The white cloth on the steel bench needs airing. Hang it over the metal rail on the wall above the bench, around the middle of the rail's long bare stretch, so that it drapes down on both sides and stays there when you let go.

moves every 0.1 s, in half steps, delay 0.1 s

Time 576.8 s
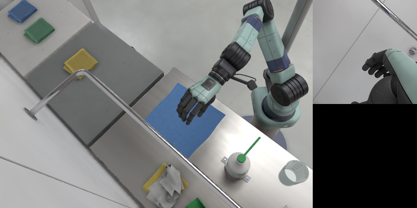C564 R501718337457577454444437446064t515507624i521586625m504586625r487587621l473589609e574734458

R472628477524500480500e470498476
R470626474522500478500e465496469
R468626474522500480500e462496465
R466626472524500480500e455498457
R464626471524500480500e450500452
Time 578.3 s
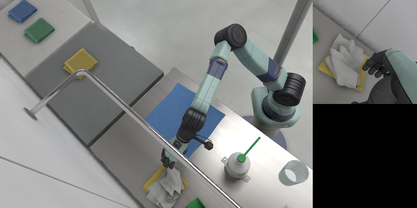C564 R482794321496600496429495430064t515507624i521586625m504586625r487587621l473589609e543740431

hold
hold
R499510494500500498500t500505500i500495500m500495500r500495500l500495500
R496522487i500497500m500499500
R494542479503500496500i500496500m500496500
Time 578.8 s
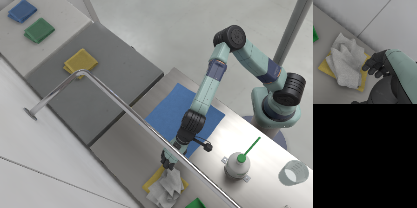C564 R481796320497600497429495430059t515509624i521584625m504584625r487584622l473586609e542740430

R490554474t500505500i500497500m500499500
R489564472503500496500t500500501i500499500m501500500
R490566476t500506500i500497500m500499500
R493562483502500498500t500499500i500501500
R496552489
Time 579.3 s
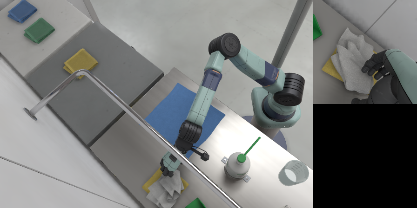C564 R479809315499600498429498430051t515515625i521580625m504583625r487582622l473584609e537744425

R497542493i500501500m500499500
R497530495
R498518498
hold
hold
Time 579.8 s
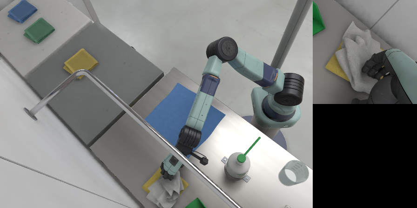C564 R479816314499600499429499430053t515513624i521581625m504582625r487582622l473584609e535746422

R500500500
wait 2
Rt500505500i500495500m500495500r500495500l500494500
hold
Ri500495500m500495500r500495500l500495500
Rt500504500i500495500m500495500r500495500l500495500
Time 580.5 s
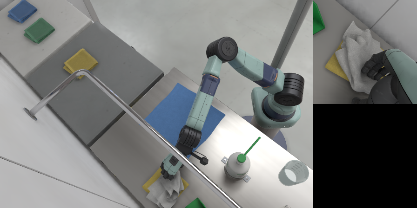C564 R479816314499600499429498430047t515516624i521578625m504578625r487578622l473579609e535746422

Rt500504500i500495500m500495500r500495500l500494500
Rt500504500i500495500m500495500r500495500
Rt500504500i500495500m500495500r500495500l500495500
Rt500504500i500495500m500495500r500495500l500495500
Rt500504500i500495500m500495500r500495500l500495500
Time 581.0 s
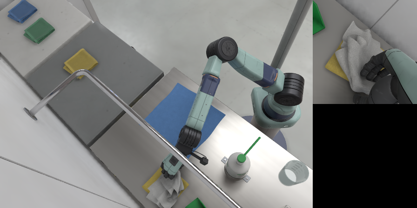C564 R479816314499600499429498430035t515521625i521571625m504571625r487571622l473572609e535746422

Rt500505500i500495500m500495500r500495500l500495500
Rt500505500i500495500m500495500r500495500l500495500
Rt500505500i500495500m500495500r500495500l500495500
Rt500505500i500495500m500495500r500495500l500495500
Rt500505500i500495500m500495500r500495500l500495500
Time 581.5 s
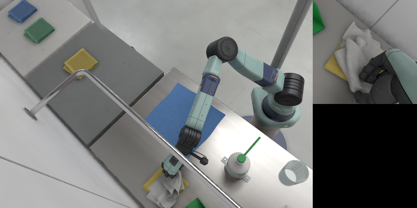C564 R479816314499600499429498430020t515528625i521564625m504563625r487563622l473564609e535746422

Rt500505500i500495500m500495500r500495500l500495500
Rt500505500i500494500m500494500r500495500l500495500
Rt500505500i500494500m500494500r500495500l500495500
Rt500505500i500494500m500494500r500495500l500495500
Rt499506500i500494500m500494500r500495500l500495500
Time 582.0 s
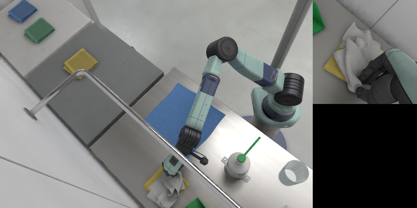C564 R479816314499600499429498430006t516535625i521556626m504555626r487556622l472556609e535746422

Rt499506500i500493499m500494500r500494500l500495500
Rt500507499i500493498m500494499r500494500l500495500
Rt500509499
Rt501511497i499494498
Rt501517494i499491497m501495497
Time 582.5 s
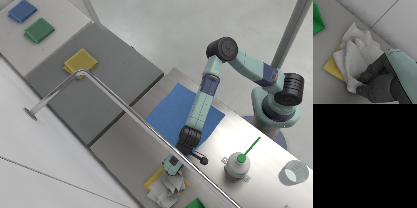C564 R479816314499600499429498430000t515537626i522551626m503550627r487548622l472549609e535746422

Rt502521492i498488495m501493496
hold
Ri499489496
hold
hold
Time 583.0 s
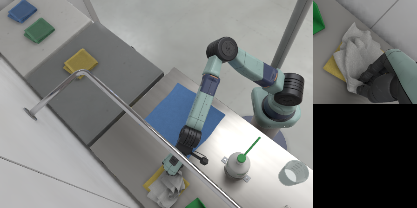C564 R479816314499600499429498430000t514538626i520552626m503550626r487547622l472548609e535746422

hold
R500490500
R498478500498500502500
R498460500497500504500
R498448500497500504500
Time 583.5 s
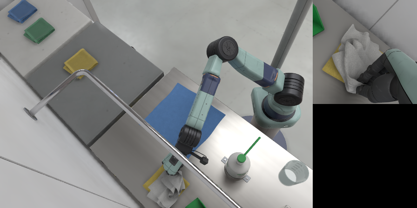C564 R478814314498600498429498430000t515537626i522551626m503550626r487547622l472548609e535746422

R500436498495500503500e513486508
R498430498495500503500e513486508
R498426498495500505500e515484509
R496426497495500505500e515484507
R498438498495500505500
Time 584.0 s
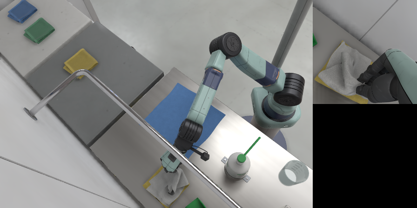C564 R478799313495600495429493430000t515537626i522551626m503550626r487547622l472548609e538742424

R498452498
R500472500
hold
hold
hold
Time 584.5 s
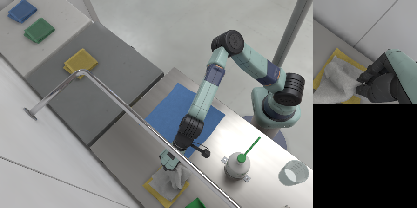C564 R478791313493600493429491430000t515537626i522551626m503550626r487547622l472548609e540740424

hold
hold
hold
R500482500497500504500
R502460502495500505500
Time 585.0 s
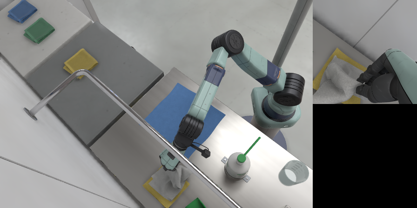C564 R478791313493600493429490430000t515537626i522551626m503550626r487547622l472548609e540740424

R505430505490500508500
R505410507488500512500
R509388508485500516500e534474526
R510376512483500517500e538474529
R516370515480500519500e543474534
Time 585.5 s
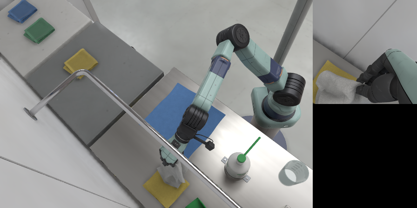C564 R479773314484598485430479431000t515538626i522551626m503550626r487547622l472548609e545736428

R521370520478500520500e548474537
R530372526478500522500e555474544
R535376533475500524500e560478551
R542380536473500526500e565482556
R546384541471500527500e570486561
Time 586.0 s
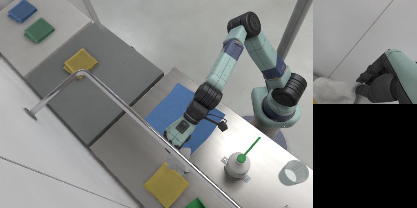C564 R484744319468590469436456437000t515538626i522551626m503550626r487547622l472548609e556730437

R553388544470500529500e574490564
R554390548470500531500e576496562
R553388546470500531500e573498556
R550386541470500529500e567498544
R543382534471500527500
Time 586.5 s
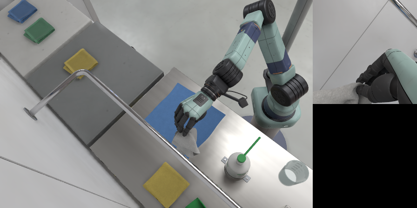C564 R495718328449571451450429451000t515538626i522551626m503550626r487547622l472548609e573728450

R534380528471498527500
R524376523473498526500e540488505
R517374517475500526500e529484495
R513372508475500524500
R506372503478500522500
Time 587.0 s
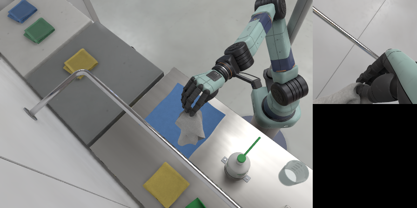C564 R501690333437547438466412467000t515538626i522551626m503550626r487547622l472548609e584726454

R498372498478500520500e507472463
R495372495480500519500
R491370492480500519500
R489372492480500519500
R491384492483500517500e491472446
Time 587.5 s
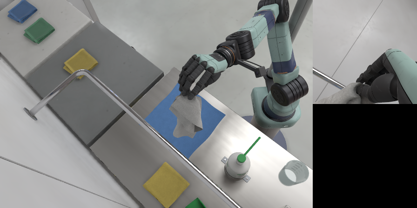C564 R500660332432527432480404481000t515538626i522551626m503550626r487547622l472548609e584720446

R491402494485500514500e488480451
R492424497488500510500e487486461
R495444495492502509500e491488468
R496466499495502505500
hold
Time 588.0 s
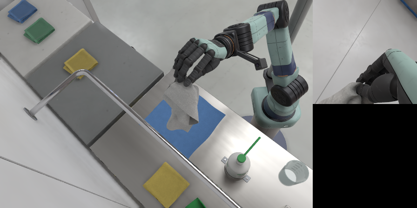C564 R498641330430515431489401490000t515538626i522551626m503550626r487547622l472548609e581716436

hold
hold
hold
hold
hold
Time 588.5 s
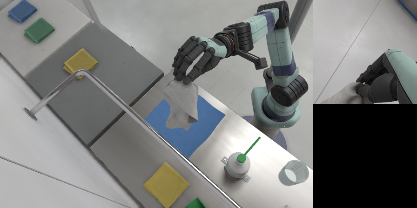C564 R498640330429514431490401491000t515538626i522551626m503550626r487547622l472548609e581715434

hold
hold
R493496493500500502500
R485492483498500502500
R473486471497498504500
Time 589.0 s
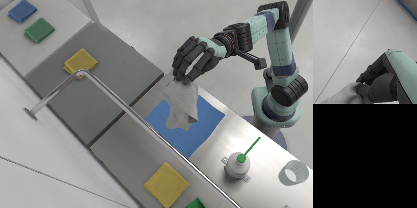C564 R498640330429514431490401491000t515538626i522551626m503550626r487547622l472548609e581715434

R464482463495500503500
R453480455495500505500
R453478447495500505500e453500433
R444480447495500505500
R445482444495500505500
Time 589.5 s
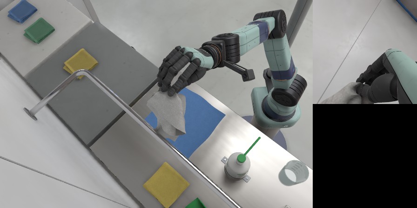C564 R489636320429509430493400494000t515538626i522551626m503550626r487547622l472548609e575713423

R443486443495500505500
R445490444
R445494446497500504500
R448498448497500504500
R453502455
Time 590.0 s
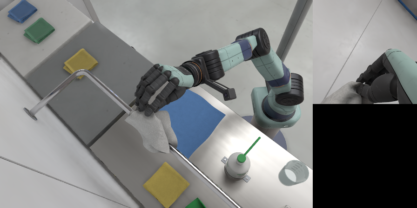C564 R477633308429505430496400496000t515538626i522551626m503550626r487547622l472548609e559719407

R462502463
R470500472498500502500
R480502478
R488500488
hold
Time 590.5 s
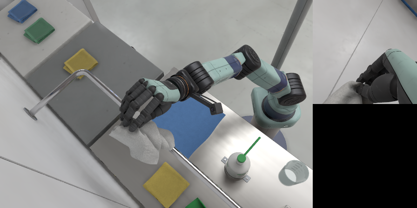C564 R469634301429503429498400498000t515538626i522551626m503550626r487547622l472548609e549726393

hold
hold
hold
hold
hold
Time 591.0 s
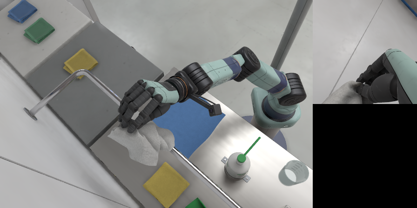C564 R469634300429503429498400498000t515538626i522551626m503550626r487547622l472548609e548726391

hold
hold
hold
R505504505
R508514510
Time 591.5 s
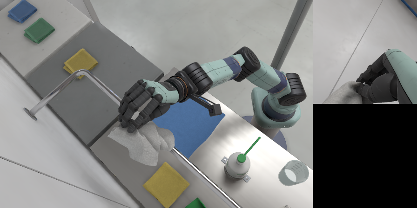C564 R469634300429503429498400498000t515538626i522551626m503550626r487547622l472548609e548726392

R510528514502502498500
R508542512505502497500
R507548507505500495500
R504550503503500494500
R500548500503500494500
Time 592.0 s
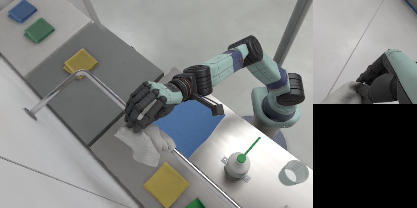C564 R471641303429506430496400495000t515538626i522551626m503550626r487547622l472548609e552723402

R496544497505500495500
R495536495
R495528493e494508509
Re497504506
R500506498
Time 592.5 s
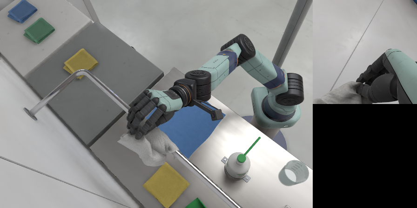C564 R470650302429510430493400493000t515538626i522551626m503550626r487547622l472548609e547728408

hold
hold
hold
hold
hold
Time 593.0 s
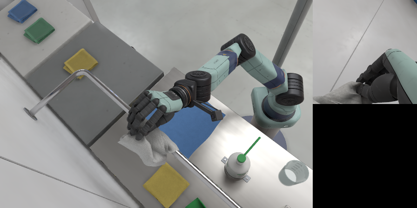C564 R470650302429510430493400493000t515538626i522551626m503550626r487547622l472548609e547728408

hold
hold
hold
hold
hold
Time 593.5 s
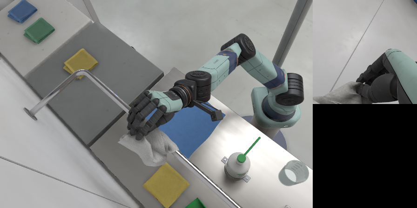C564 R470650302429510430493400493000t515538626i522551626m503550626r487547622l472548609e547728408

hold
hold
hold
hold
R495504495
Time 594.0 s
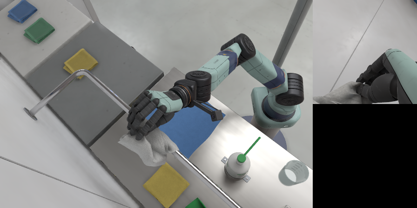C564 R470650302429510430493400493000t515538626i522551626m503550626r487547622l472548609e547728408

R490506488500500498500
R481510480
R478512478
R476518475
R476520475
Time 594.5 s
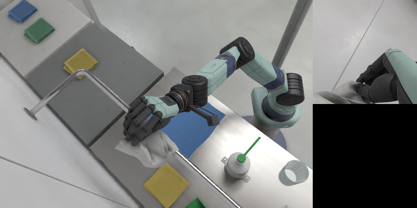C564 R467652298429511430492401493000t515538626i522551626m503550626r487547622l472548609e546729405

R480518478502500500500
R484514485
hold
R496506497
hold
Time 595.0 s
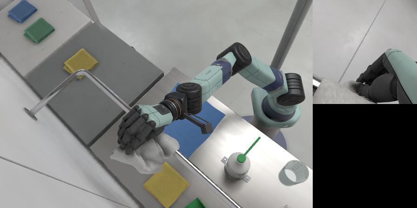C564 R463655295429511430492401492000t515538626i522551626m503550626r487547622l472548609e543731401

hold
hold
hold
hold
R500502500498500500500
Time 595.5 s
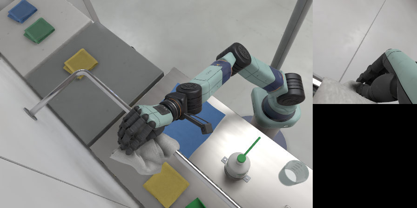C564 R463655295429511430492401492000t515538626i522551626m503550626r487547622l472548609e543732401

R500502502
R500506502
hold
R500508500
R500506500
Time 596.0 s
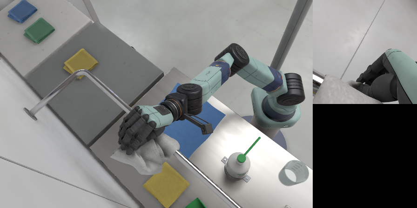C564 R463656295429511430492401493000t515538626i522551626m503550626r487547622l472548609e541733401

R500506500
R500506500
R500506500
R500506500
R500506500
